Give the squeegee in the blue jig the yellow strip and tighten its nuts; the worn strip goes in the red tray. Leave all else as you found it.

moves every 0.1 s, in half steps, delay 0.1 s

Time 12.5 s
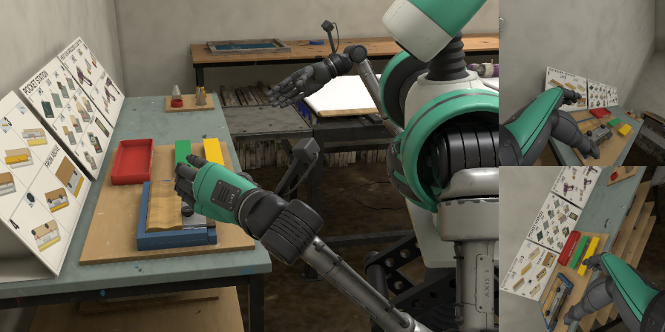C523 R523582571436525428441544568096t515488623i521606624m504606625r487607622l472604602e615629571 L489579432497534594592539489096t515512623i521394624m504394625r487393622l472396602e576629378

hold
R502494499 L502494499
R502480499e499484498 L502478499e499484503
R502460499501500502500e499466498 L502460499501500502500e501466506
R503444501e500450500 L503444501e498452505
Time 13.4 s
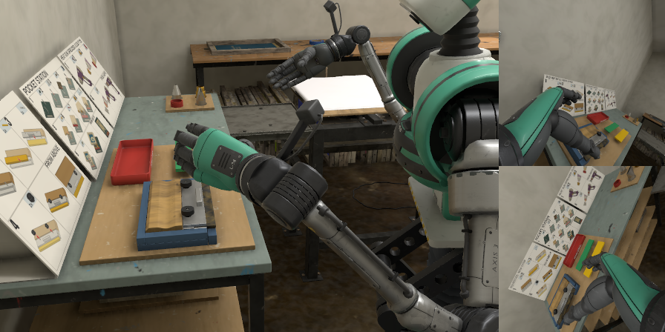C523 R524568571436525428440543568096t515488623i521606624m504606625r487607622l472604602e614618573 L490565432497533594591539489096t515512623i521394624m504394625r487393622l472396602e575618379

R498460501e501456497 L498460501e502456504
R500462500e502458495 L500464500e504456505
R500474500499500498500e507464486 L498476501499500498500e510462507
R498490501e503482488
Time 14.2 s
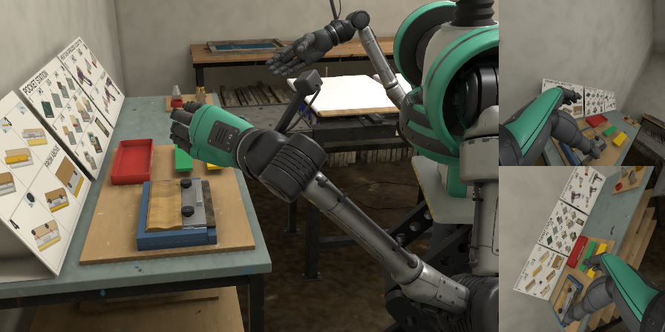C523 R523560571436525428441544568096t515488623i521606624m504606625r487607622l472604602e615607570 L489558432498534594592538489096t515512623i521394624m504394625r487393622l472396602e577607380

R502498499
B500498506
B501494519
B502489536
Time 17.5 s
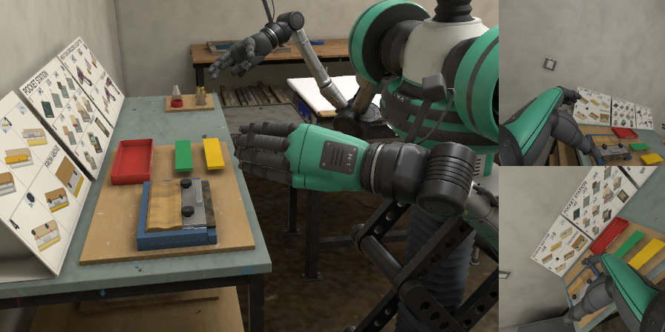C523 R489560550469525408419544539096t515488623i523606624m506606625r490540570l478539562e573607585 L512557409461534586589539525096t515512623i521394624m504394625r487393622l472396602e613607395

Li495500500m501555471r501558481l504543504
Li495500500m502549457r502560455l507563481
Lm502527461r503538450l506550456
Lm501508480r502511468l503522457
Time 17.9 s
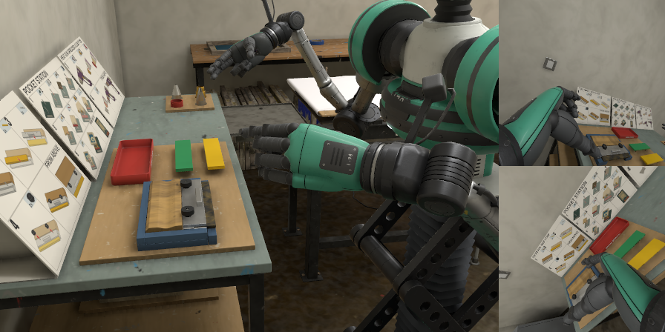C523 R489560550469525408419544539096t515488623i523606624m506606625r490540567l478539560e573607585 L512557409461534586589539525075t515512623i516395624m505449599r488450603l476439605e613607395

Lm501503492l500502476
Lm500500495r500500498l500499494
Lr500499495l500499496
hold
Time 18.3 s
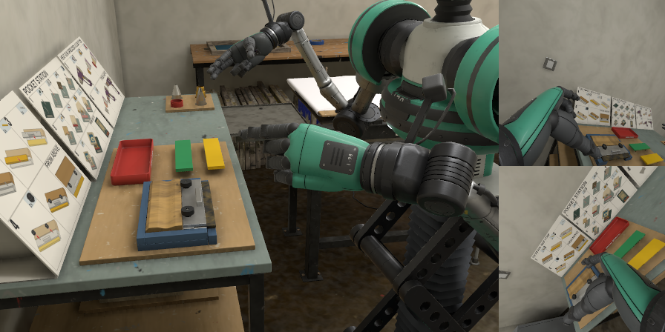C523 R489560550469525408419544539096t515488623i523606624m506606625r490540567l478539560e573607585 L512557409461534586589539525071t515512623i515395624m506457578r490461571l478462562e613607395

hold
hold
hold
R499502498t500504501i501493501m500496500
R497506497t500510501i501487501m500490500
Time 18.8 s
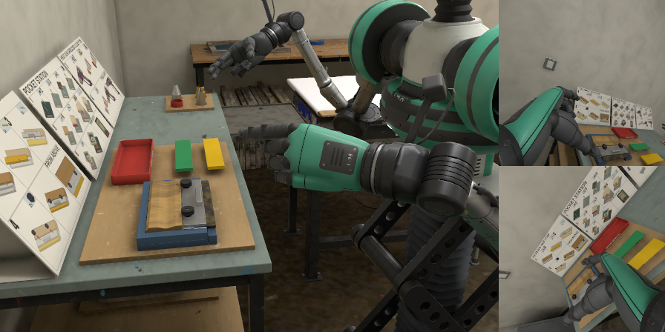C523 R489560550469525408419544539096t515488623i523605624m506606625r490540567l478539560e573607585 L512557409461534586589539525072t515512623i515395624m506456575r490460566l478461559e613607395

Rt500511501i500486501m500488500
Rt500513500i500488500m500488500
Rt500512500i500489500m500488500
Rt500513500i500489500m500488500
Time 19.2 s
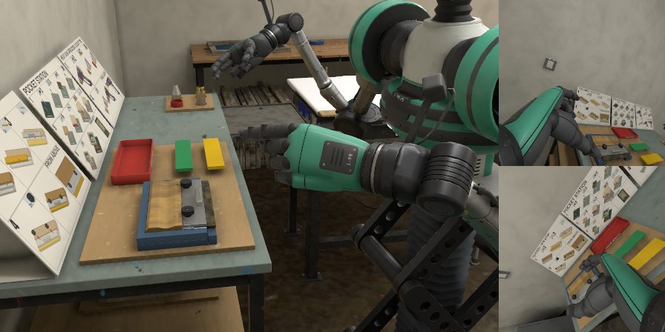C523 R488561550469525408419544539077t515500624i524590626m506594625r490540567l478539560e574607585 L512557409461534586589539525072t515512623i515395624m506456575r490460566l478461559e613607395

Rt500513500i500489500m501488500
Rt500512500i500494500m501488500
Ri500495500m500495500
R499500498t500502500i500496500m500495500
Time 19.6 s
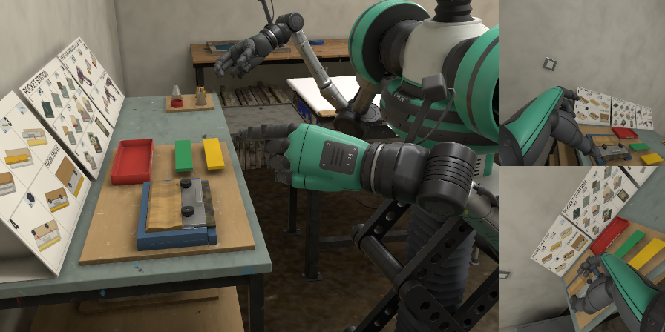C523 R488561550469525408419544539047t515516624i524577626m507579625r490540567l478539560e574607585 L512557409461534586589539525072t515512623i515395624m506456575r490460566l478461559e613607395

R497500493497498499500t500498500i500499500m500499500
R495500485497496497500t500510498i499494499m500493498r500500498l501500499
R492502477495494493500t500501500i500499500m500498500r500500499l501500500e482500495
R489504470492492492500t500508499i500495499m500496499l500500499e474502492
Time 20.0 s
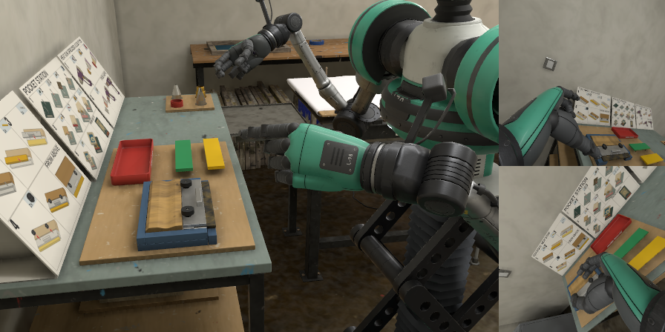C523 R488561548471524407419546537035t515522624i523572625m506572624r490540566l479539559e573607585 L512557409461534586589539525072t515512623i515395624m506456575r490460566l478461559e613607395

R486504463492488491500t500497501i500502500m500502501l500500501e469502490
R484504454491486489500i500502500e466500491
R483504446490484487500e461496491
R483508437491484484500e458496488
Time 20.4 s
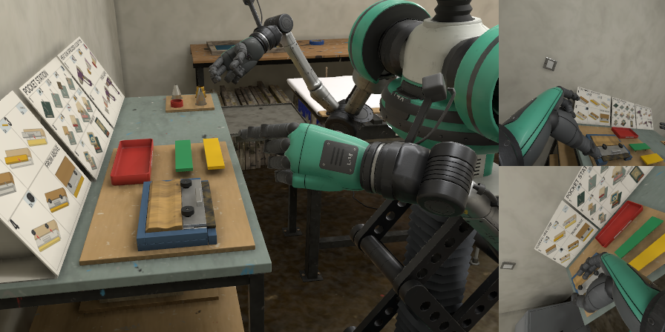C523 R485561539481520404420553527036t515521624i523573625m506573625r490540566l479539560e567607583 L512557409461534586589539525072t515512623i515395624m506456575r490460566l478461559e613606395

R486508428492482482500e451494487
R487506421493480479500e448490486
R489510415495478478500e445488485
R491512410498478477500e442484482
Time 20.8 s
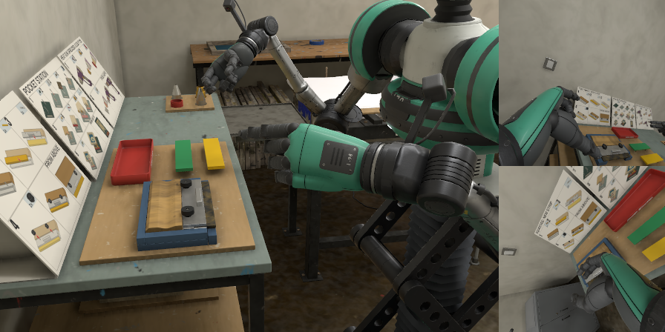C523 R482563524496516401425565513037t515521624i523573625m506573625r490540566l479539560e558606581 L512557409461534586589539525072t515512623i515395624m506456575r490460566l478461559e613607395

R496516406502478475500
R499516404508478473500
R504522404512478473500
R508528405517480473500e437466482
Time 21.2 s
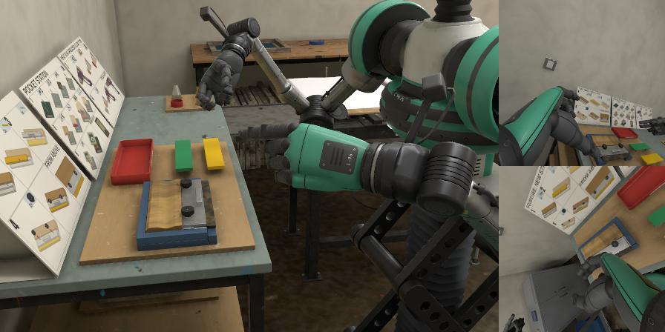C523 R482566505515517403436577504037t515521624i523573625m506573625r490540566l479539560e546602577 L512557409461534586589539525072t515512623i515395624m506456575r490460566l478461559e613607395

R513536409523482472500e440462483
R514542417529486472500e441456485
R514548428534490474500e443452484
R513556440537494475500e445448485
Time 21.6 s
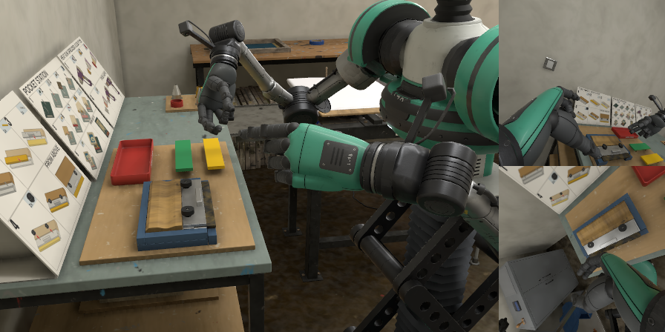C523 R485574488530528409451587511037t515521624i523573625m506573625r490540566l479539560e533595573 L512557409461534586589539525072t515512623i515395624m506456575r490460566l478461559e613606395

R509562455542498477500e448446486
R502566471546502480500e453442488
R498570486550506485500e456438489
R494568501550510489500e460436489
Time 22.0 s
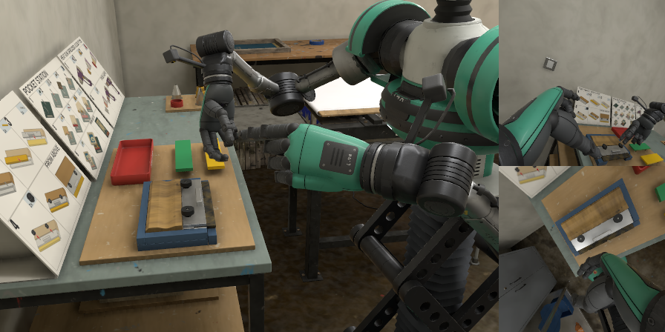C523 R487586480536546419463587533037t515521624i523573625m506573625r490540566l479539560e523584570 L512558409461534586589539525072t515512623i515395624m506456575r490460566l478461559e613607395

R492562508549510492500e464438487
R494548507546508495500e466434482
R497538503541504499500e468432477
R496530506538504503500e472430475
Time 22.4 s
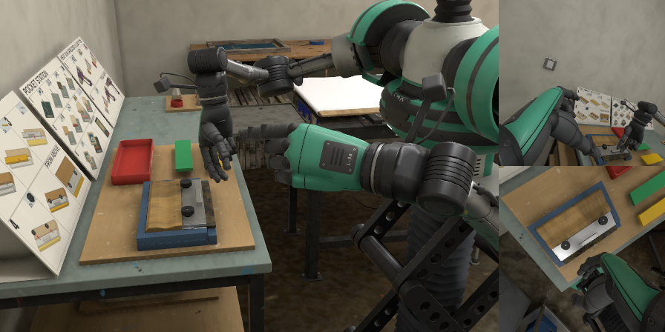C523 R485600481535570438472571564037t515521624i523573625m506573625r490540566l479539560e515571568 L512557409461534586589539525072t515512623i515395624m506456575r490460566l478461559e613607395

R493526514537504505500e476434476
R484520524538506507500e479430477
R477516536536510508500e484432479
R469510544535514511500e489432485
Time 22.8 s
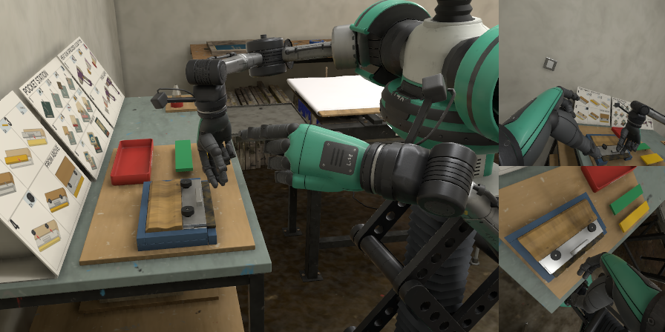C523 R484605485532583455472554580037t515521624i523573625m506573625r490540566l479539560e510558563 L512558409461534586589539525072t515512623i515395624m506456575r490460566l478461559e613607395

R466504552533514512500e493434484
R461500556532516512500e496438486
R459490560530518513500e500442491
R459488562528518514500e501444488
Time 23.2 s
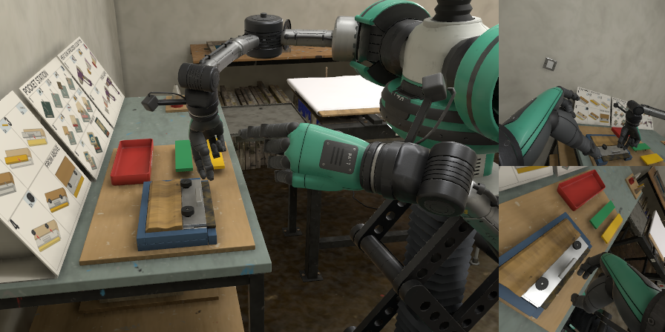C523 R476606495521594473478532592037t515521624i523573625m506573625r490540566l479539560e509544561 L512557409461534586589539525072t515512623i515395624m506456575r490460566l478461559e613606395

R461482561525518513500e504450494
R464478557523516512500e504454494
R468480556520516511500e507462495
R470472550516514512500e508460499
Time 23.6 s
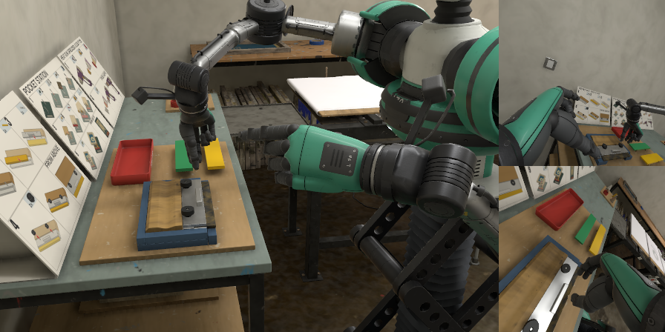C523 R467603509509599489489512599037t515521624i523573625m506573625r490540566l479539560e510535559 L512558409461534586589538525072t515512623i515395624m506456575r490460566l478461559e613607395

R476480545514514511500e505472498
R479480537510512509500e505474498
R484484529510508507500e504478494
R489488520506506504500e503486497
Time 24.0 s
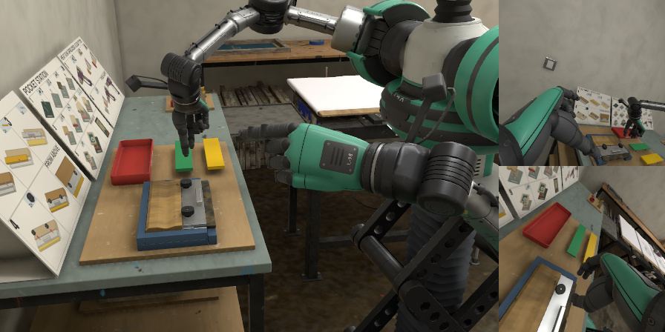C523 R462599518502600497497503600037t515521624i523573625m506573625r490540566l479539560e511528559 L512557409461534586589539525072t515512623i515395624m506456575r490460566l478461559e613607395

R494494511503504503500
hold
hold
hold
hold
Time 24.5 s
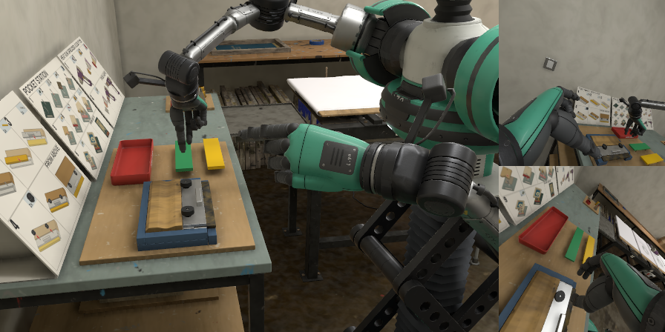C523 R461597520500600500500500600037t515521624i523573625m506573625r490540566l479539560e511526559 L512557409461534586589539525072t515512623i515395624m506456575r490460566l478461559e613607395

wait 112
R501510497
R500524496
R502546490
R501562487502498499500
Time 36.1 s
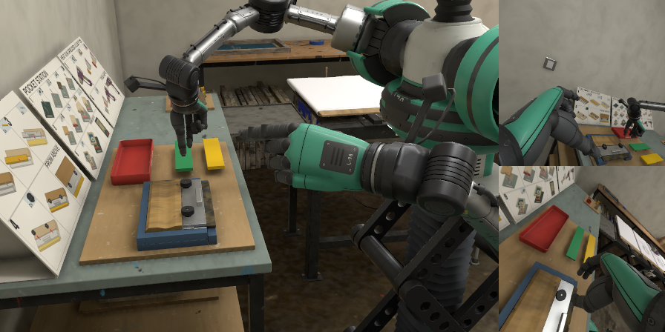C523 R461600520500600500500500600037t515521624i523573625m506573625r490540566l479539560e511527558 L512557409461534586589539525072t515512623i515395624m506456575r490460566l478461559e613607395

R502572486
R502570486t500502500i500498500m500498500e491528474
R502558490t500507499m500497499l500500499e492524477
R501544493t500503500m500498500
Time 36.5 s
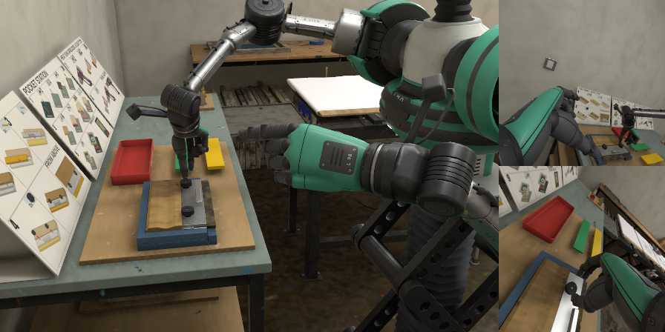C523 R461613517501600501499499600037t515521624i523573625m506573625r490540566l479539560e509534554 L512557409461534586589539525072t515512623i515395624m506456575r490460566l478461559e613607395

R501530497t500504500i500496500m500495500
R500516500t500503500i500496500
R500506500t500504500i500496500m500495500
Rt500504500i500496500m500495500
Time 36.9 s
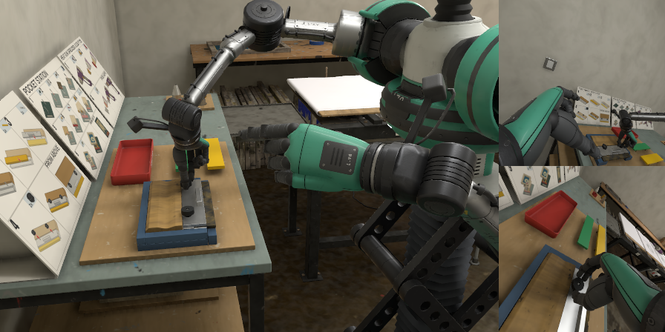C523 R461620516500600500499500600026t515527624i523568625m506567625r490540566l479539559e508537552 L512557409461534586589539525072t515512623i515395624m506456575r490460566l478461559e613606395

Rt500499500i500496500
Rt501516495i499493498m500494497r500500499
Rt504534486i498485495m499486493r500500497l500500497
Rt505544478i497480492m499481490l501500497
Rt505541479m499482491r500500497
